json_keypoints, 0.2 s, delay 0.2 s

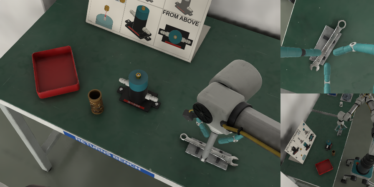R 462 -252 35, 1 0 -100, 100 -3 1, 31, tips 0 -21 168, 19 11 167, -19 11 167. Base. Camera 39 -253 845, 50 26 -83, 45 -89 0
{"arm": {"points": [460.9, -251.9, 154.6, 436.4, -251.2, 34.5, 487.0, -252.9, 34.8], "thumb": [0.0, -21.4, 167.7], "index": [19.0, 10.5, 167.5], "middle": [-19.2, 11.1, 167.4]}, "base": [0.0, 0.0, 0.000]}

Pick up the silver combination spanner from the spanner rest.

{"arm": {"points": [459.0, -253.4, 126.0, 440.0, -253.1, 4.9, 490.3, -254.7, 7.5], "thumb": [0.0, -21.4, 168.0], "index": [19.1, 10.4, 167.6], "middle": [-18.9, 11.0, 167.6]}, "base": [0.0, 0.2, 0.000]}
